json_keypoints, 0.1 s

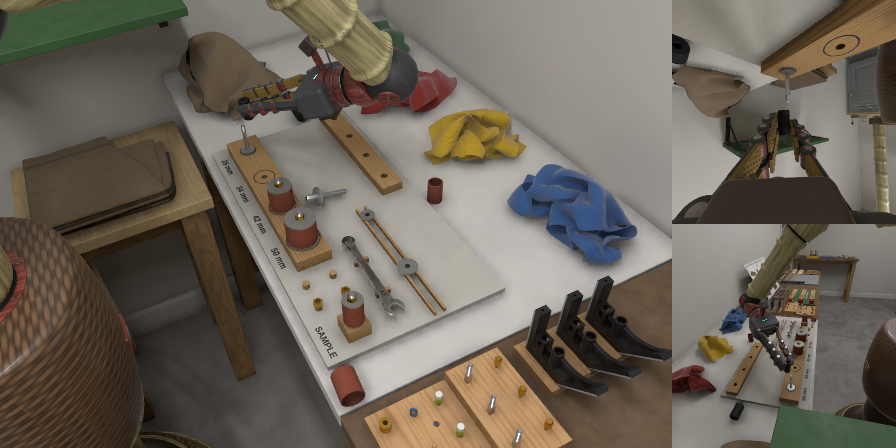R 533 222 137, -63 70 -35, -73 -68 -5, 18. Base. Camera 310 -681 705, 27 67 -69, 90 -43 -7
{"arm": {"points": [608.4, 138.1, 178.3, 547.3, 235.0, 137.7, 519.4, 209.1, 135.9]}, "base": [0.0, 0.0, 0.000]}

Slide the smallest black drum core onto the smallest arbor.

{"arm": {"points": [595.5, 133.6, 165.5, 532.5, 232.4, 135.1, 508.0, 211.4, 134.8]}}
